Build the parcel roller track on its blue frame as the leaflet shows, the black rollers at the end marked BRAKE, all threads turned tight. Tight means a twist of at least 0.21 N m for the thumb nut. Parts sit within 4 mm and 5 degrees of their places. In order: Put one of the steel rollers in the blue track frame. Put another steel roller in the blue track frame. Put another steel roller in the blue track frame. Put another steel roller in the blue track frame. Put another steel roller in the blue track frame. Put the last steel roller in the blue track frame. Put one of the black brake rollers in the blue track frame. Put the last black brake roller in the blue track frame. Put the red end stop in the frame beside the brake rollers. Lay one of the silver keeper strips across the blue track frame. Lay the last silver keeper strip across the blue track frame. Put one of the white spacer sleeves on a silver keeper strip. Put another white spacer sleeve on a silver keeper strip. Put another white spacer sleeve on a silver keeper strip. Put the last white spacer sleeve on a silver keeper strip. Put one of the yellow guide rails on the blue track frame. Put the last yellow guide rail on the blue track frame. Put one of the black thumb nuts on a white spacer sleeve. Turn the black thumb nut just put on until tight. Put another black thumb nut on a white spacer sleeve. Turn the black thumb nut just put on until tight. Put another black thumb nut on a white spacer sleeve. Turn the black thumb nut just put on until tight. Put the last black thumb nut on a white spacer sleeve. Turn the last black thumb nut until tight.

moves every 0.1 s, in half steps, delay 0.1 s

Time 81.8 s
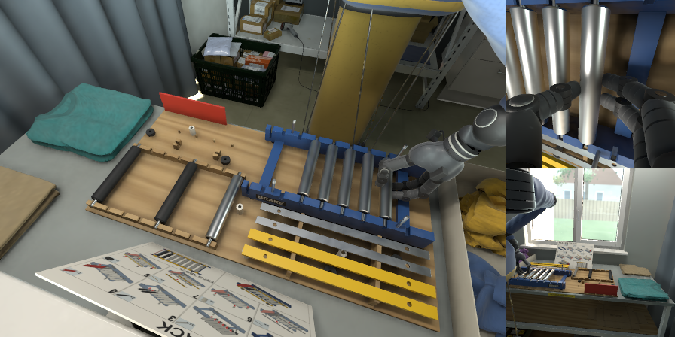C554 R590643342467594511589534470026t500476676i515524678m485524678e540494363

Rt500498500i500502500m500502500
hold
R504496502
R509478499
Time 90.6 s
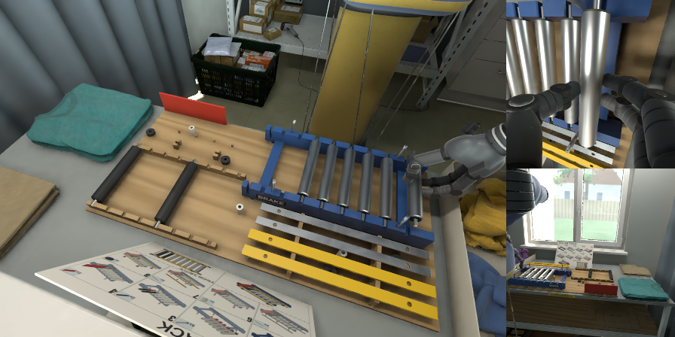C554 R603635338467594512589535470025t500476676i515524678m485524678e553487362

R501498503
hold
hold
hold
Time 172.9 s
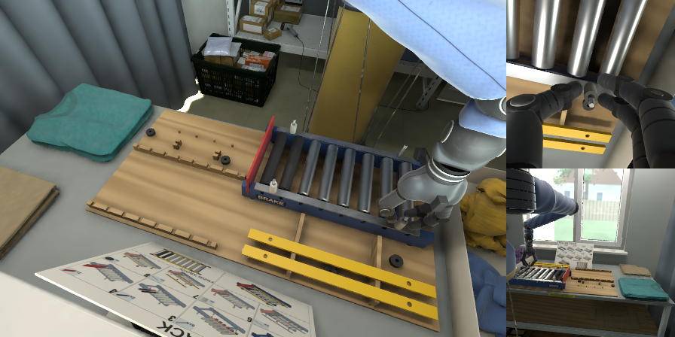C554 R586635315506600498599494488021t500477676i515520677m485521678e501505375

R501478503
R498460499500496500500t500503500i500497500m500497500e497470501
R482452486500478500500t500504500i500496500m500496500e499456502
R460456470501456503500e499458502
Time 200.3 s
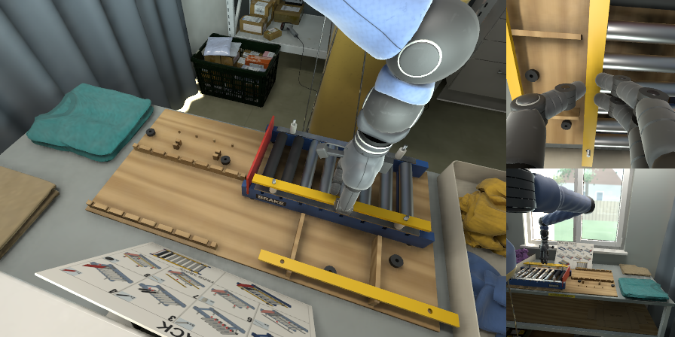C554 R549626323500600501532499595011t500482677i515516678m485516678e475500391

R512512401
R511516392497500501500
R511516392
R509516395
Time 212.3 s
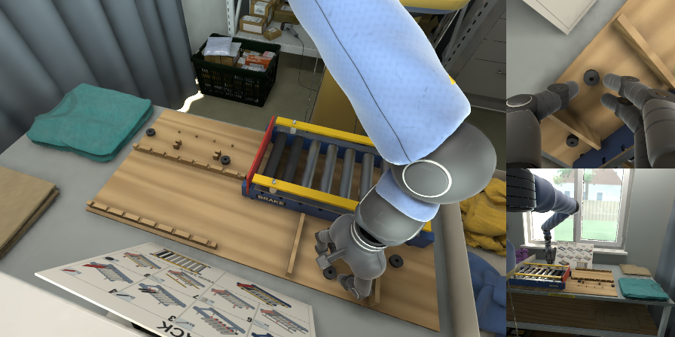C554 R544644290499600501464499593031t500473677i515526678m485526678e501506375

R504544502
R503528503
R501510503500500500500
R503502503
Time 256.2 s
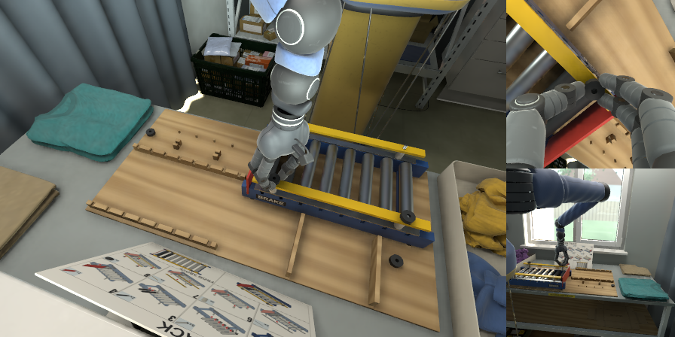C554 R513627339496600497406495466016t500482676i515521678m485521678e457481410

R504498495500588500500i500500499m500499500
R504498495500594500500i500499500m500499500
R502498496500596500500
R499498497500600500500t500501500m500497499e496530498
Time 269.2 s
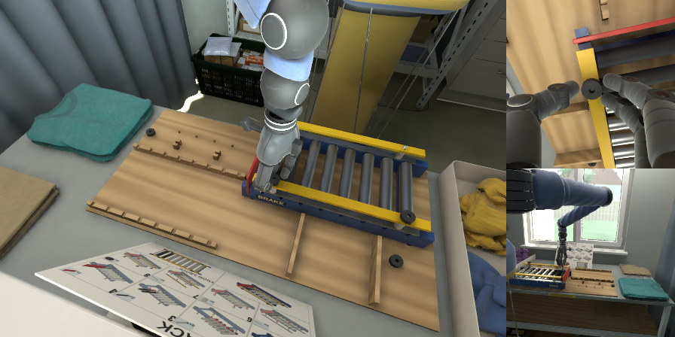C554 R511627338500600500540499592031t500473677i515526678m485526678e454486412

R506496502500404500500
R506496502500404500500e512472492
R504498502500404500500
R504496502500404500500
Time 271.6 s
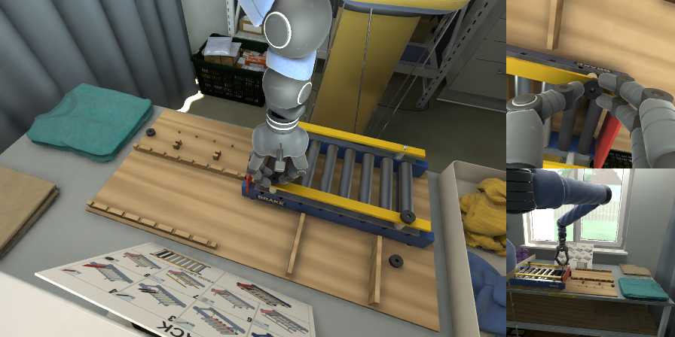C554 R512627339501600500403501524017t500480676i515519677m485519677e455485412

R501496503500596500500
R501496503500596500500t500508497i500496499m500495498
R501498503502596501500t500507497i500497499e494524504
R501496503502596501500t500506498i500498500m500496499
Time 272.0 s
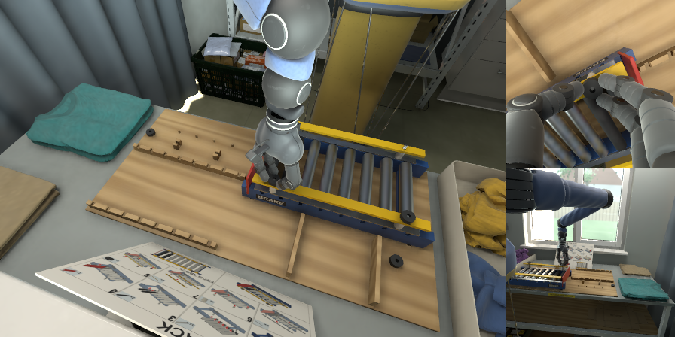C554 R512627338501600500453500588018t500479676i515520677m485519678e452492414

R503496503500596500500e493526506
R503496503500592500500t500507498e497514503
R503496503500588500500i500498499e500506500
R503498503500588500500t500506498i500499499m500497499
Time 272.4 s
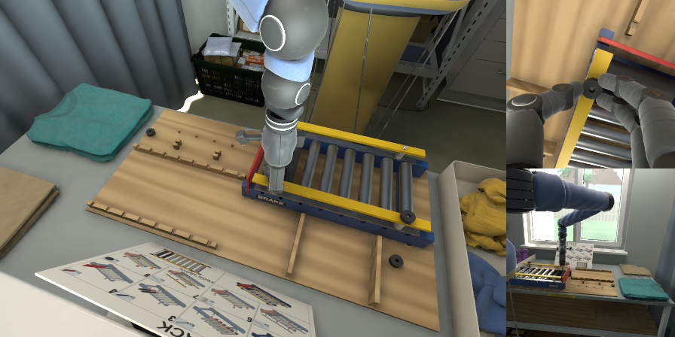C554 R512627338500600500515500599018t500478676i515519678m485519678e451495415

R503496503500590500500
R503496503501594498500m500498499
R503498503501596498500i500499500m500497499
R503496503500596500500
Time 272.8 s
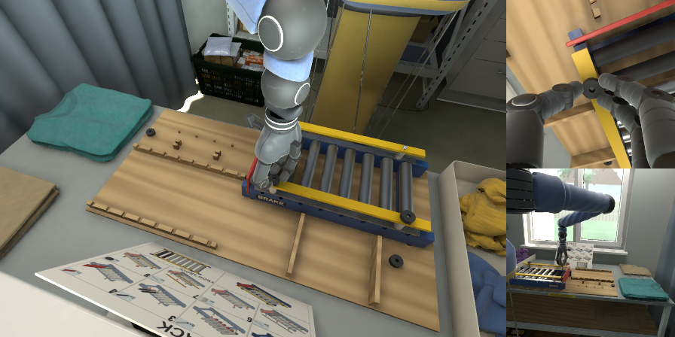C554 R511627339500600500575500566019t500478676i515520677m485519678e449500416

R506496502500596500500t500507498i500498500m500495499e497514501
R506498502500596500500
R506496502500596500500
R506496502501594498500t500506498m500497498e497522501
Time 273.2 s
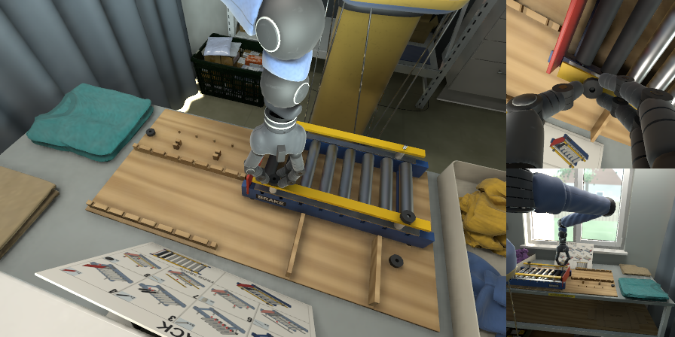C554 R511627339500600500599500488018t500479677i515520678m485519678e448505418

R504498502501592498500t500505499i500499500m500498499
R506496502500592500500t500504499i500500499
R506496502500592500500e499516502
R506498500500592500500i500501500
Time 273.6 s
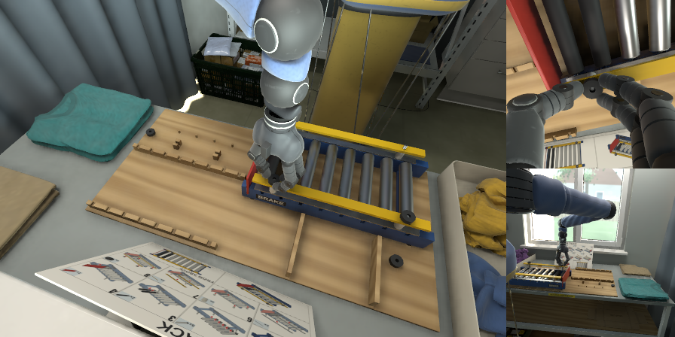C554 R511627339500600500567500426019t500479677i515520678m485520678e448509419

R506496500500592500500i500499500
R504496500500592500500t500505498
R504498500500590500500t500503499i500499500m500499500e499500502
R506498500498586499500t500501500i500500499m500499500e503460493
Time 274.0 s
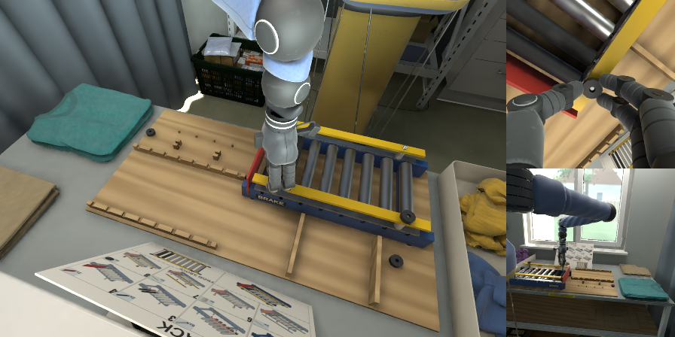C554 R512628339500600501502501400019t500478677i515520678m485520678e448511419

R504496500500568500500t500499500i500502500m500501500
R504496502500534500500t500497500i500503500m500503500
Rt500496500i500505500m500504500e501490498
Rm500504500
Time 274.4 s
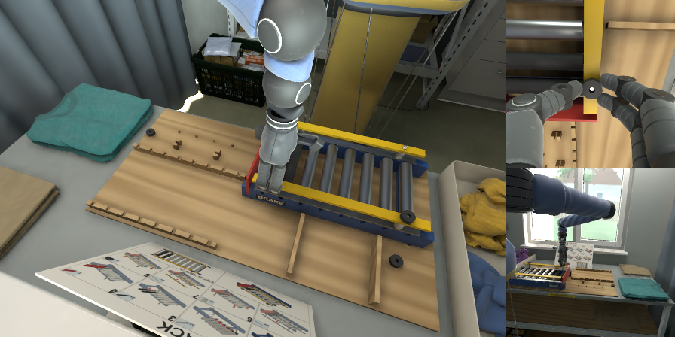C554 R512627339500600500463501407022t500476677i515522677m485521678e448508418

Rt500497500i500502500m500503500
Rm500502500
hold
R502498501500496500500m500501500
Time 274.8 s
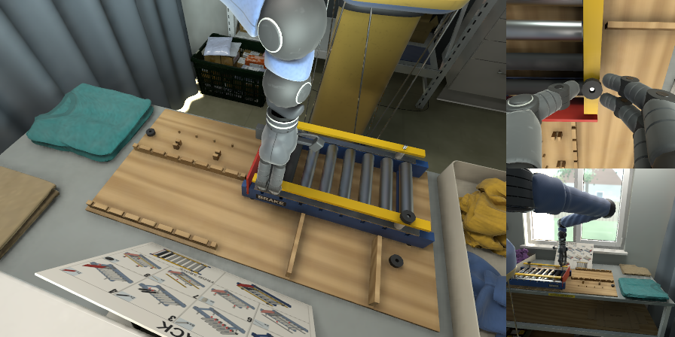C554 R512627339500600500463500407030t500473677i515525677m485525678e448505418

R502498501500468500500
R499498502500434500500
R499498502499416502500e500484496
R499498502499410502500
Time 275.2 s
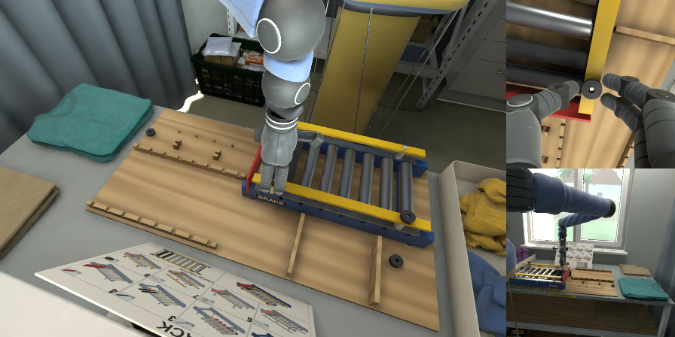C554 R512628339500600500497500400031t500472677i515525677m485526678e449503417

R502496501500408500500i500501501e502482496
R501496503500408500500
R500496500500408500500e504482495
R500498500500408500500
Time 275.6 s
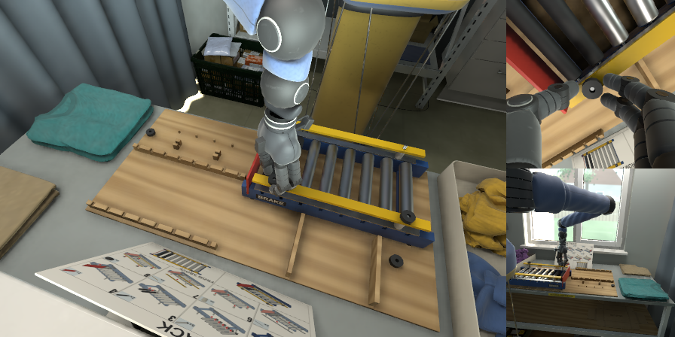C554 R511628339500600500556500417031t500472677i515526678m485526678e449500417

R503496499499408502500e508482491
R504496500499406502500
R502498501500404500500e508476492
R502498501500404500500
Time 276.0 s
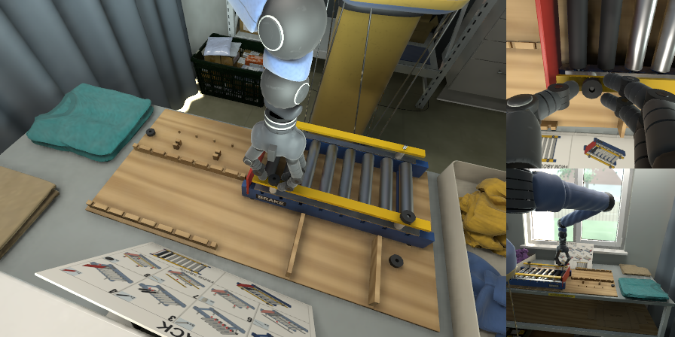C554 R511628339500600500599500483031t500472677i515526678m485526678e451494415

R503494499499404502500
R503496499499404502500e508480492
R503496499500404500500
R504498502500404500500e510476491
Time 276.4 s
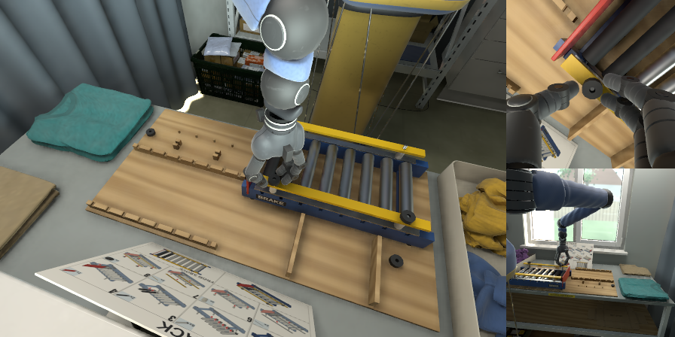C554 R511628338500600500588500547031t500472677i515526678m485526678e453490413

R504498500500404500500
R504496500499404502500
R504496502500404500500e513476490
R504496502500404500500
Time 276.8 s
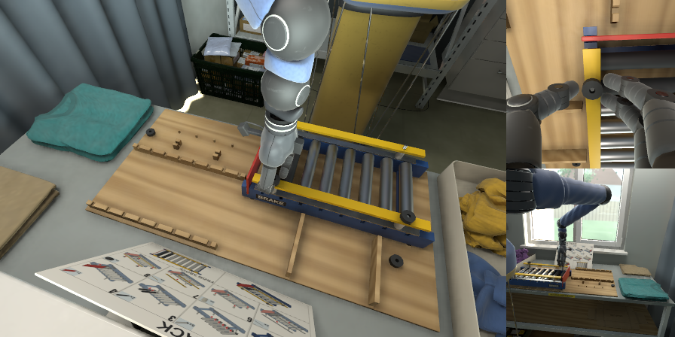C554 R511628338500600500524500597031t500472677i515526678m485526678e456482410

R504496502500404500500e515474489
R506496502500404500500
R505498504500404500500e519476486
R503496503498404499500
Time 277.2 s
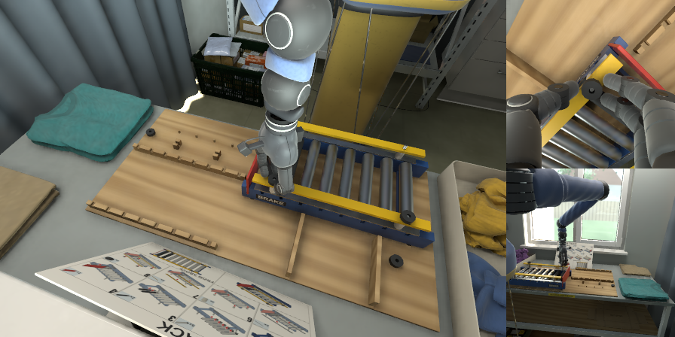C554 R512628338500600501460499592031t500472677i515526678m485526678e459477409

R503496503498404499500
R503498503499404502500e524472484
R503498503499404502500
R504496502500404500500
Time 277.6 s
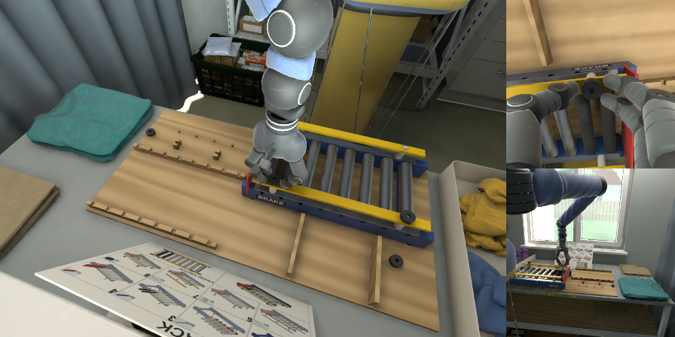C554 R512628339500600500409500540031t500472677i515526678m485526678e464470406

R503496503500406500500
R500496504500412500500e487520505
R501496503500426500500t500506500i500494500m500495500e464550518
R499498502500460500500
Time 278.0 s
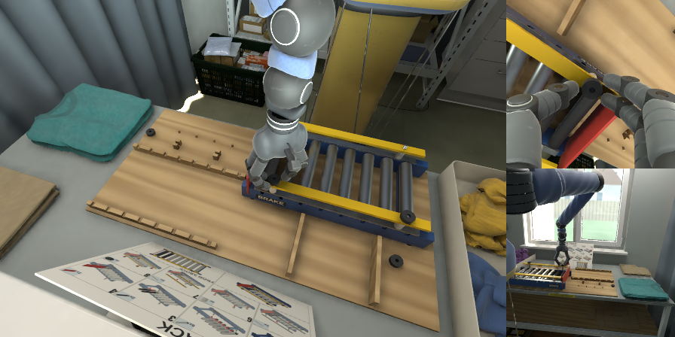C554 R512628339500600501407500464031t500472677i515526678m485526678e463470407

R502498501500488500500t500506500i500494500m500495500e492514503
Rt500501500i500494500m500494500
Rt500501499i500498500m500495500
Ri500499499m500494500
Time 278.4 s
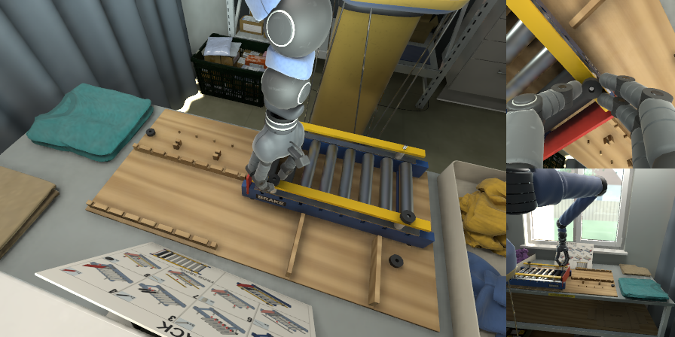C554 R512628339500600500412501453020t500477677i515520679m485519678e462472407

Rt500508497i500494498m500496498
Rt500516495i500488496m500491496
R504496502500510500500t500518493i500486495m500489495e490522504
R504496502500540500500m500488495e464570519
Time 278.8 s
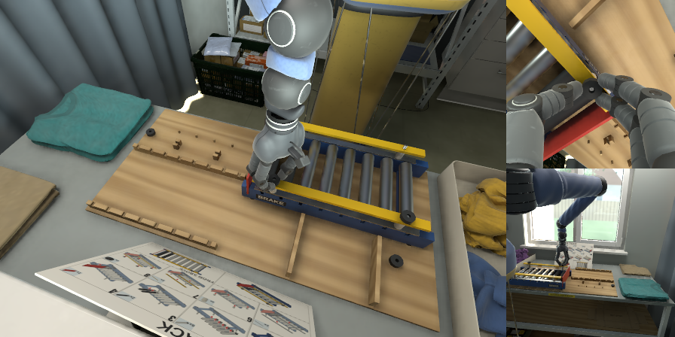C554 R512628339500600501410501456017t500479677i515519678m485518678e461473407

R502496501500570500500t500517493e457584525
R500496500500586500500t500518493i500485495m500486495
R502496501500594500500t500521492i500484494m500484494
R503496499500598500500t500523490i500483493m500484493
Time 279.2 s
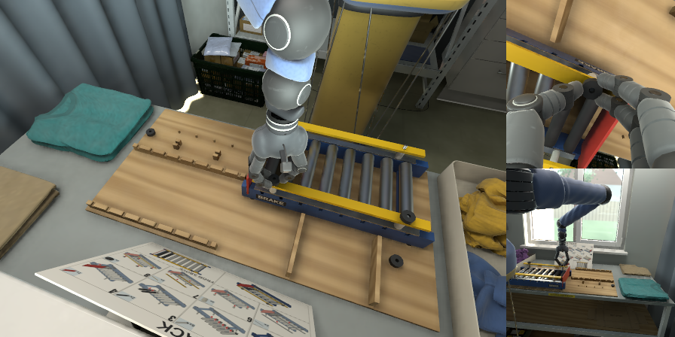C554 R512628339501600501401500516016t500479677i515518678m485517678e454486412

R503496499500598500500
R502494501500596500500t500522490e494528504
R502496501500596500500
R502496501500598500500
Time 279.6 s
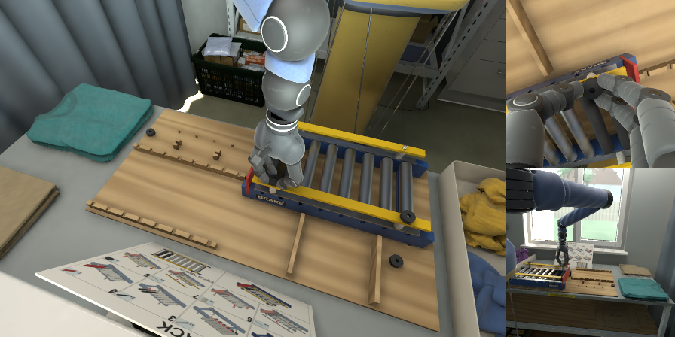C554 R512628338501600500439500579016t500479676i515518678m485517678e452492414

R502494501500598500500e497524503
R501494503500596500500e500508500
R501496503500590500500
R501496503500586500500e497514503
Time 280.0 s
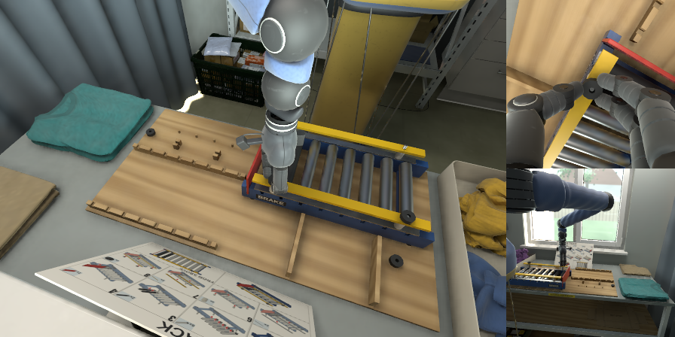C554 R512628338500600500500500600016t500479676i515518678m485517678e451495414

R501494503500588500500
R501496503500592500500
R501494503500592500500
R503494503500592500500
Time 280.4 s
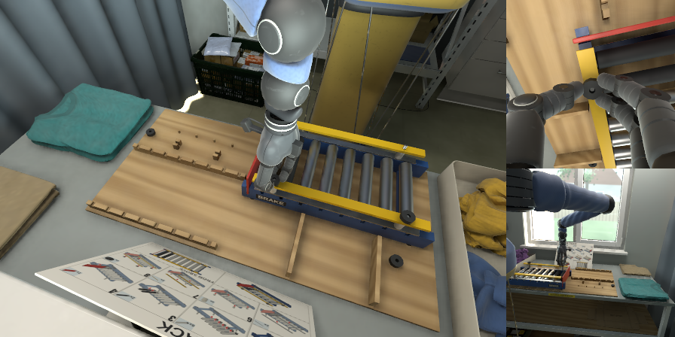C554 R511628338500600500570500571016t500480676i515518678m485518678e450500416

R503496503500594500500
R503494503500594500500e497516503
R503494503500592500500
R504494502500592500500
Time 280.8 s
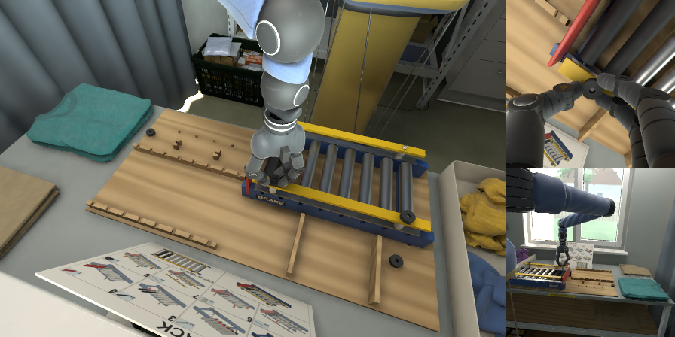C554 R511628339500600500600500508016t500479676i515518678m485518678e449505417

R504494502501594498500e498518506
R504494502501588498500e502490496
R504496502500582500500
R504494502499572502500e500504500
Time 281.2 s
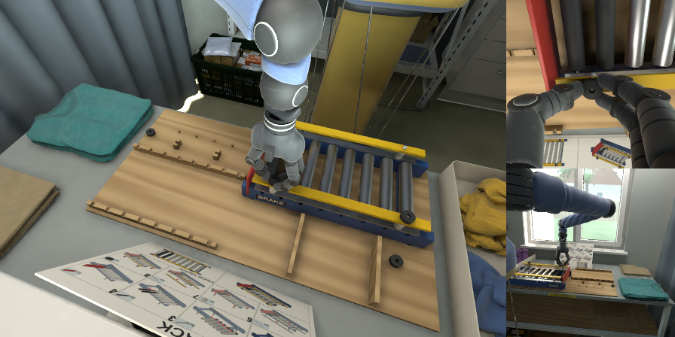C554 R511628339500600501583500444016t500480676i515518678m485518678e448505418

R504494502500560500500
R504494502500546500500
R504494502500532500500
R504494502498518499500
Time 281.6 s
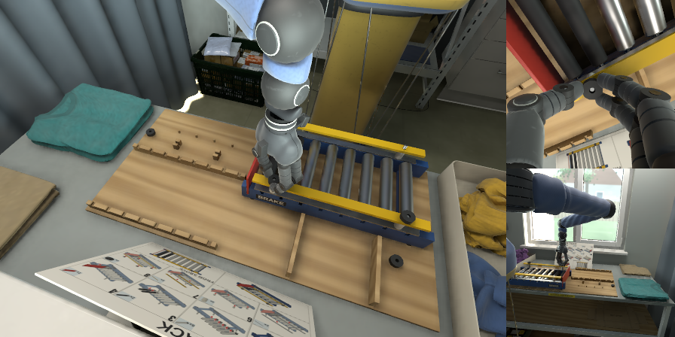C554 R511628339500600501558501419016t500479676i515518678m485518678e448507418

hold
R503494499500504500500
hold
hold
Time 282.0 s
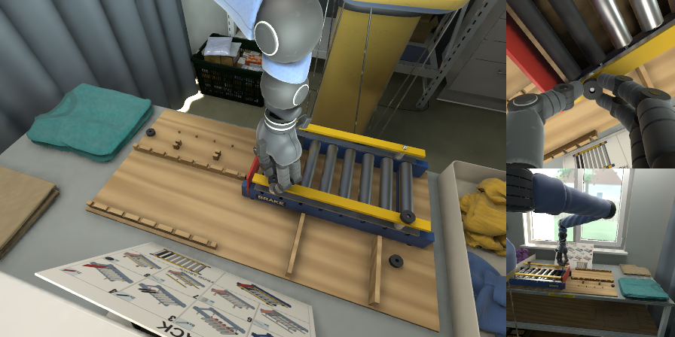C554 R511628339500600501556500417016t500479676i515518678m485518678e448507418

R504494500500518500500
R504494502500540500500e503480493
R504494502500546500500i500484494m500482493e503472493
R504494502499538502500
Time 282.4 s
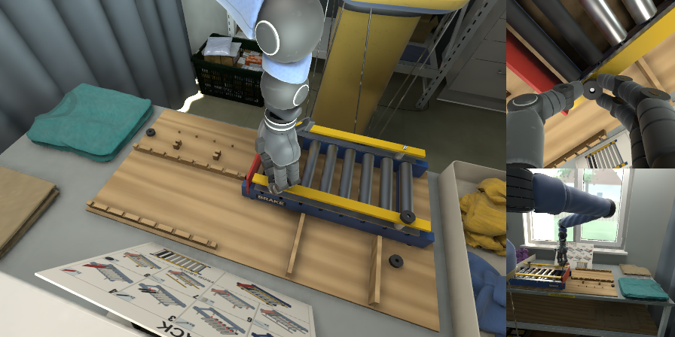C554 R512628339500600501537501407016t500479676i515517678m485519678e449504417

R502494501499528502500
R502494501500518500500
R502494501498512499500
hold
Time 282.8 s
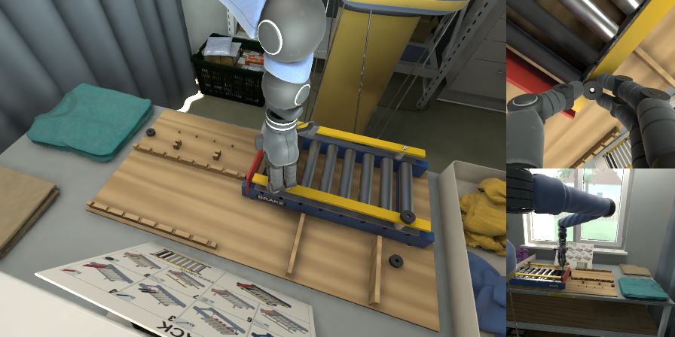C554 R512628340500600501526501403016t500479676i515517678m485519678e449504417

R502496501500504500500
hold
Rt500520492i500486495m500482493
Rt500509497i500494498m500492497
Rt500499500i500501500m500501500
Rt500498500i500502500m500502500
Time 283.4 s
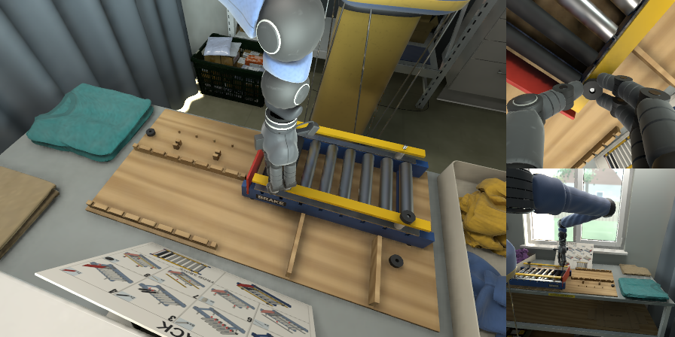C554 R512628339500600500525500403018t500478677i515518678m485520678e449504418

R500496500t500498500i500503500m500503500
Rt500497500i500504500m500503500
Rt500495499i500508500m500505500
Rt500495499i500508500
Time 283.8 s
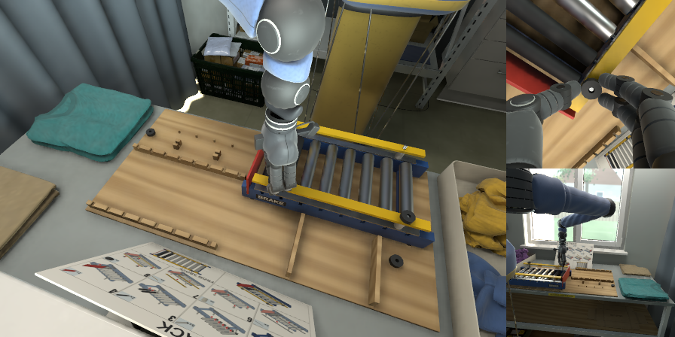C554 R512628339500600500524500403025t500474677i515521678m485523678e448504418

Rt500498500i500505500
Ri500501500
Ri500499500
R500482504t500501500
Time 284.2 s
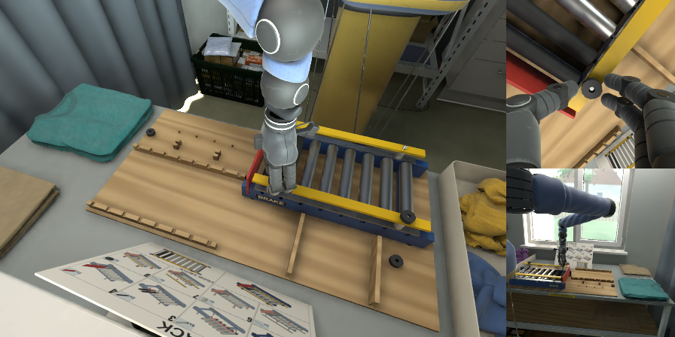C554 R512628339500600500523500403033t500471677i515527678m485526678e448504418

R495460507
R471458522500488500500e478476532
R439474546500470500500e462480558
R417486558500460500500e453484576
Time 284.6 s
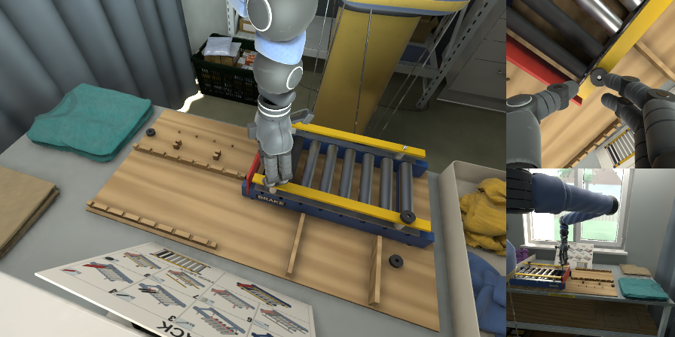C554 R506622343500600500530500405032t500472677i515527678m485526678e446501421

R412494560502454501500
R412498560501452503500
R412500560501452503500
R412496558500452500500e465494583
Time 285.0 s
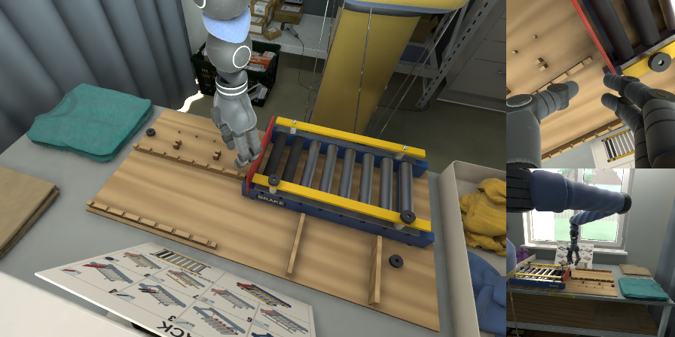C554 R486621356500600500561500421032t500472677i515527678m485526678e435498439

R413496561500452500500e467492584
R413494561499454502500
R413496561501454503500
R413500561502452501500
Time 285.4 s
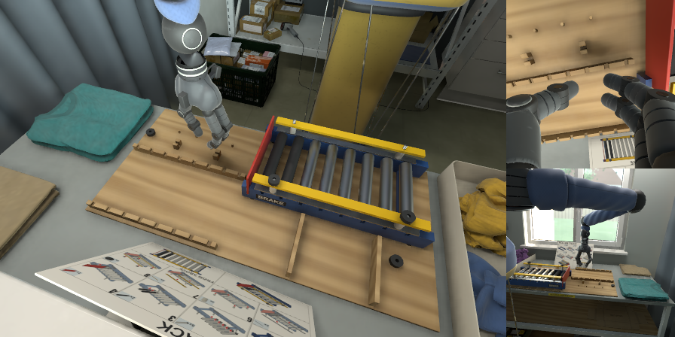C554 R464621371500600500588500452032t500472677i515527678m485526678e426497464

R413496557500452500500
R412496558501452503500
R412496560501452503500e488500575
R412496560499452502500e491498572
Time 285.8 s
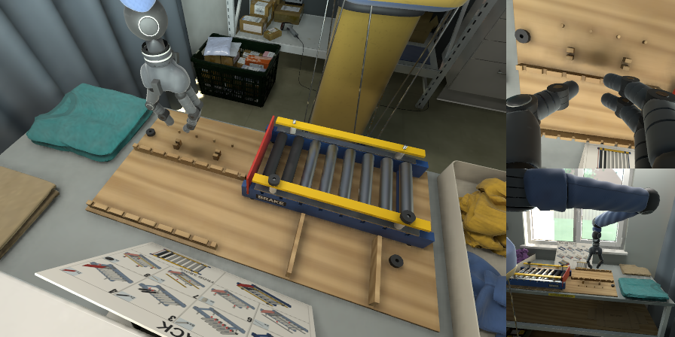C554 R443621384500600500599500488032t500472677i515527678m485526678e422497483

R413496561499452502500e494510571
R414504559501456503500e494512565
R417520558501460503500e497516553
R427540549499468502500
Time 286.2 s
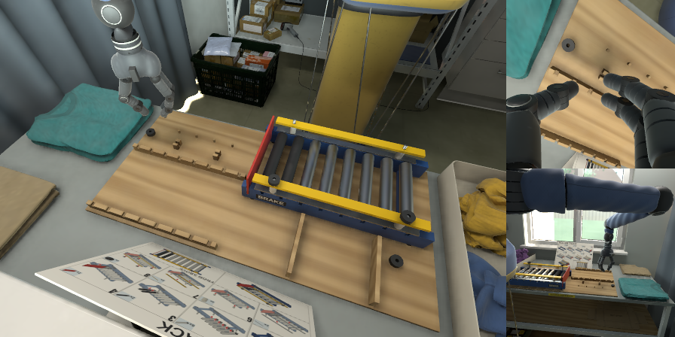C554 R426622396500600500598500519032t500472677i515527678m485526678e421499495

R441564542499478502500
R459564530501488503500
R475550518
R492528509
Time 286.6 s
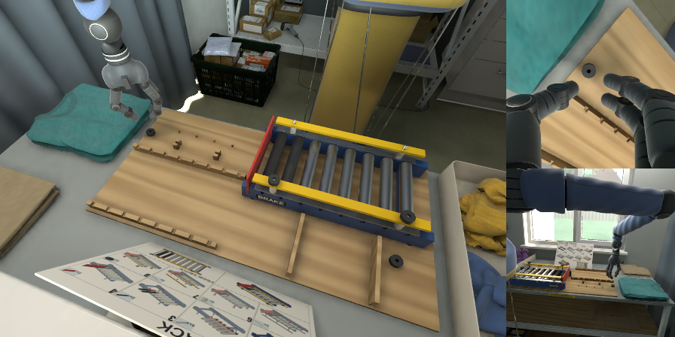C554 R414636404500600501594500533032t500472677i515527678m485526678e420502501

R500508504
hold
hold
R504514500
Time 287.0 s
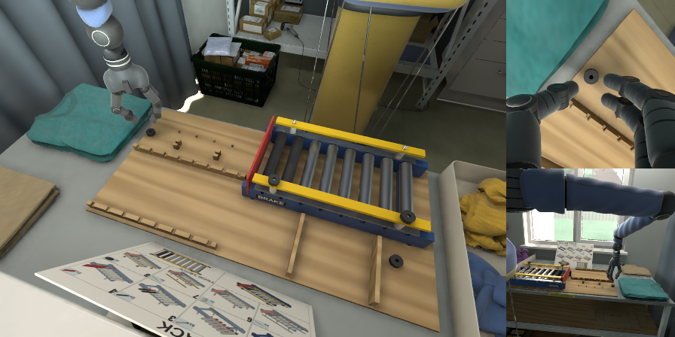C554 R413638405499600500595501533032t500472677i515527678m485526678e420503501

R503536499
R503548499
R502552501
R502542501498500499500
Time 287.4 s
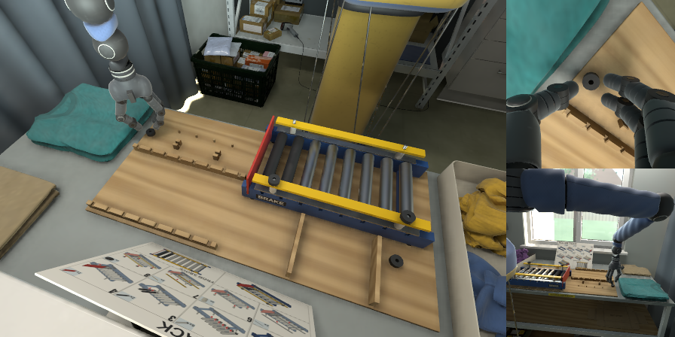C554 R413647405499600501595500533032t500472677i515527678m485526678e420505498

R504528502
R503512503
hold
hold
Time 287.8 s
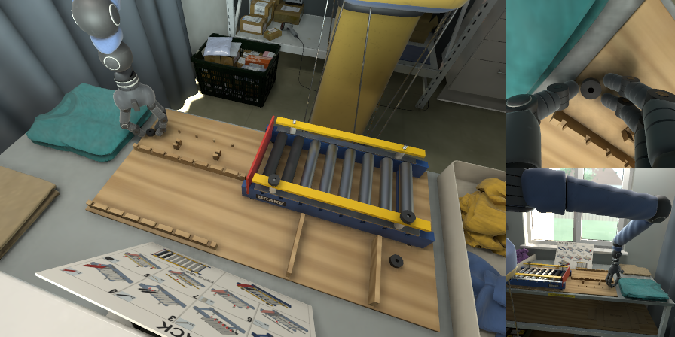C554 R413653405500600500595500533032t500472677i515527678m485526678e421507495

Rt500504500i500496500m500496500
Rt500505500i500495500m500495500
Rt500505500i500495500m500495500
Rt500505500i500495500m500495500
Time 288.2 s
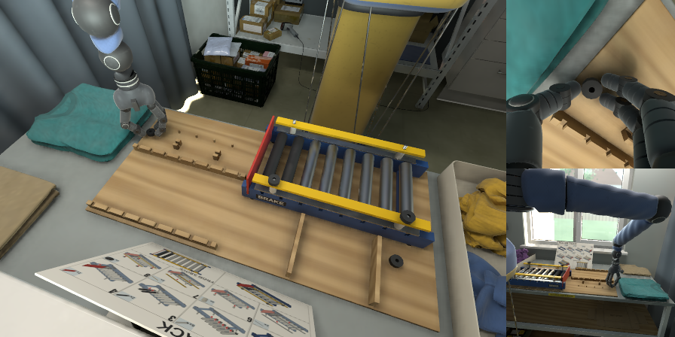C554 R413653405500600500595500533025t500476677i515523678m485523678e421507495

Rt500502500i500495500m500495500
Rt500503499i500498499m500498499
Rt500510496i500493497m500493497
Rt500518493i500488495m500488495
Rt500520492i500486495m500486495
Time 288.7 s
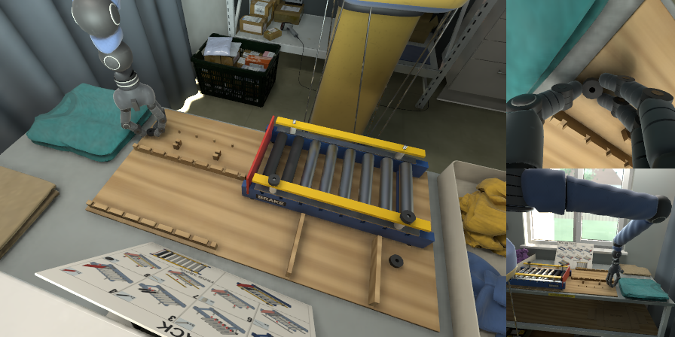C554 R413653405500600500595500533020t500478676i515520678m485520678e421507495

Ri500485495m500485495
hold
hold
R502476501
